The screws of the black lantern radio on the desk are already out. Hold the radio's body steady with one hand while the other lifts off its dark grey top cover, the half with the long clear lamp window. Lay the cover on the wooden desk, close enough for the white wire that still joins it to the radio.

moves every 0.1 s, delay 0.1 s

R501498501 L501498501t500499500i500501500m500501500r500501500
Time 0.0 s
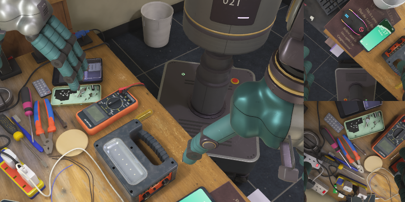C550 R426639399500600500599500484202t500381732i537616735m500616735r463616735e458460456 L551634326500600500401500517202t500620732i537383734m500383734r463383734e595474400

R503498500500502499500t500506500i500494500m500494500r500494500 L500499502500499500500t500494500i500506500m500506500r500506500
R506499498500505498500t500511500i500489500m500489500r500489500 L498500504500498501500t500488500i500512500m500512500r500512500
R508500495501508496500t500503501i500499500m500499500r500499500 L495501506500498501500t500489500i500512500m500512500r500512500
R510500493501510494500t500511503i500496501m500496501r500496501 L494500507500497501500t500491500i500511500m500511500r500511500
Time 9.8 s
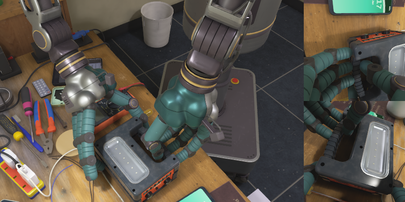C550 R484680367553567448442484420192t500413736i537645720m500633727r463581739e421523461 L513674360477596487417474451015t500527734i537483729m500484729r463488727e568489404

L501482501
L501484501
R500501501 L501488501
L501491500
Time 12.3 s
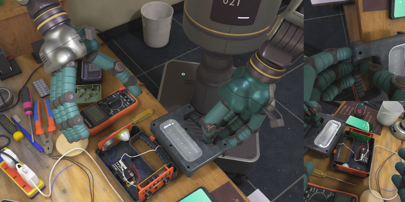C550 R474654377552568448441484421195t500388732i537613734m500612734r463609735e425494472 L550682376469594486415466460015t500527734i537483729m500484729r463488727e604493388

R502497501i500499501r500501500 L502508501500500500500
L501503500
Ri500499500m500499500
R501498501
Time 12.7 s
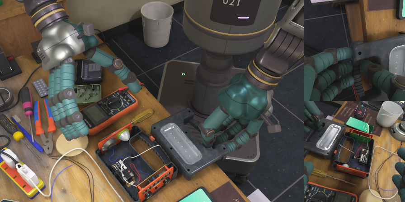C550 R473651378553567448442484420197t500386732i537611735m500612734r463611735e426492472 L550688376469594486415466460014t500527733i537483729m500484729r463488727e604498386

hold
Lt500497499i500508497m500508497r500509496
Lt500499500i500503499m500503499r500503499
Lt500499500i500499500m500499500r500499500
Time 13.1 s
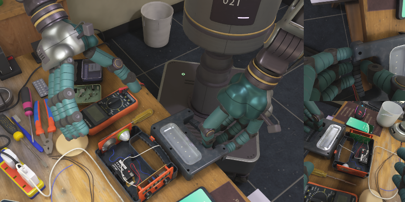C550 R473651378553567448442484420196t500386732i537611735m500611734r463611735e426492472 L550688376469594486415466460016t500529734i537484729m500485729r463489727e604497386

L500499501t500499499i500498500m500498500r500498500
Lt500500499i500497500m500497500r500497500
L501499501t500501499i500497500m500497500r500497500
Lt500506499i500492501m500492501r500492502
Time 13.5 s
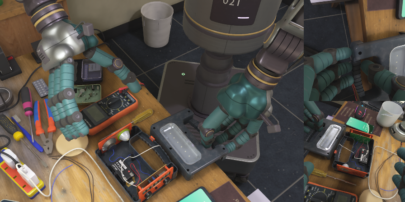C550 R473651378553567448442484420196t500386732i537611735m500611734r463611735e426492472 L550688376469594486415466460020t500530734i537481729m500482729r463486728e604498386

Lt500513499i500483504m500484504r500482505
Lt500510499i500484504m500485504r500482505
Lt500505499i500490503m500490503r500487504
Lt500500499i500497502m500496502r500494502
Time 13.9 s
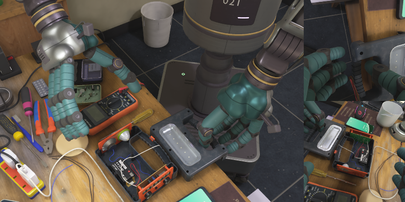C550 R473651378553567448442484420196t500386732i537611735m500611734r463611735e426492472 L550688376469594486415466460045t500540732i537465733m500467733r463468733e604498386

Lm500498501r500497501
Lr500498501
Lm500499500
L501497501
L501493501
L501487500
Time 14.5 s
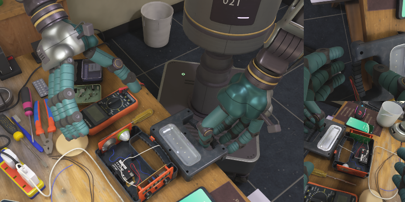C550 R473651378553567448442484420196t500386732i537611735m500611734r463611735e426492472 L550687376469594486415466460048t500540732i537463734m500464734r463464735e604497386

L500480500
L500474499
L501468498
L501464496
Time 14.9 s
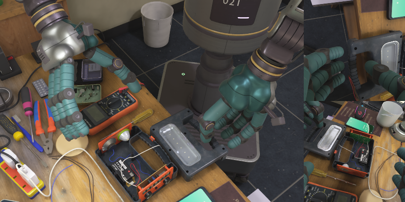C550 R473651378553567448442484420196t500386732i537611735m500611734r463611735e426492472 L550678375469594485415466460048t500540732i537463734m500463734r463464735e605490389

L501465495
L500469494
L500474494
L501478495
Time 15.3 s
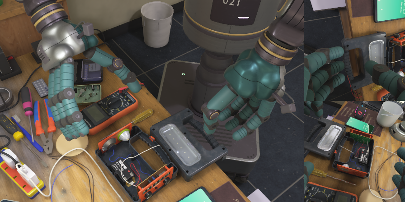C550 R473651378553567448442484420196t500386732i537611735m500611734r463611735e426492472 L550664373469594485415466460048t500540732i537463734m500463734r463464735e609477395

L501482496
L501486497
L500492499
L501496500
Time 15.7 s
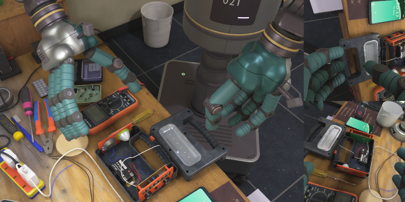C550 R473651378553567448442484420196t500386732i537611735m500611734r463611735e426492472 L550658371469594486415466460048t500540732i537463734m500463734r463464735e611471399

hold
hold
hold
hold
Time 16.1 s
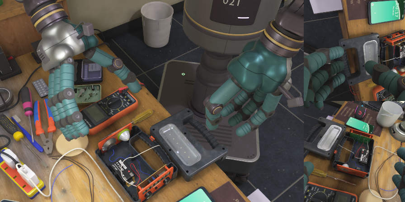C550 R473651378553567448442484420196t500386732i537611735m500611734r463611735e426492472 L550658371469594486415466460048t500540732i537463734m500463734r463464735e611471399

hold
hold
hold
hold
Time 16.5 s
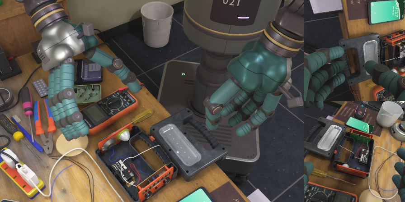C550 R473651378553567448442484420196t500386732i537611735m500611734r463611735e426492472 L550658371469594486415466460048t500540732i537463734m500463734r463464735e611471399

done
